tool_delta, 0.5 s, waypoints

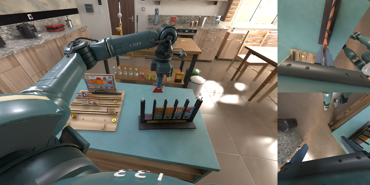R 362 166 20, 0 100 0, -83 0 56, 110. L 93 300 416, -1 100 0, 1 0 -100, 7. Base. Head 34 40. Camera 583, 0 64 76, 100 0 0

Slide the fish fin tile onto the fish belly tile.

R500500500500500500500 L577510521500500499493 B500500500 E500500
